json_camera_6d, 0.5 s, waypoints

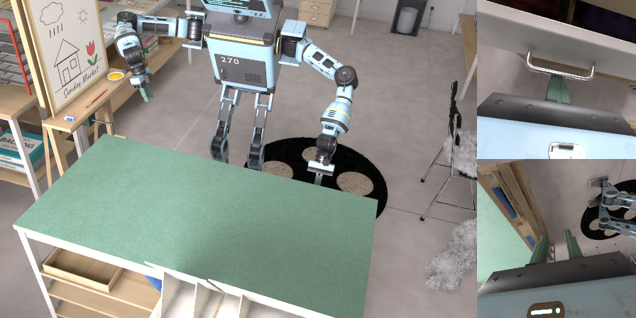R -416 -287 2056, 22 81 55, 30 -59 75, 32. L 342 132 1952, -19 97 13, -95 -22 23, 0. Base. Camera 2019, 4 -78 -63
{"right": {"position": [-0.416, -0.287, 2.056], "rotation": [-0.928, 0.003, 0.372, 0.298, -0.589, 0.751], "gripper": 0.032}, "left": {"position": [0.342, 0.132, 1.952], "rotation": [-0.247, 0.077, -0.966, -0.950, -0.218, 0.226], "gripper": 0.000}, "base": [0.000, 0.000, 0.000]}

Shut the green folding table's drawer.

{"right": {"position": [-0.417, -0.287, 2.056], "rotation": [-0.930, 0.004, 0.368, 0.297, -0.580, 0.758], "gripper": 0.032}, "left": {"position": [0.333, 0.138, 1.937], "rotation": [-0.254, 0.056, -0.966, -0.948, -0.213, 0.237], "gripper": 0.000}, "base": [0.000, 0.000, 0.000]}
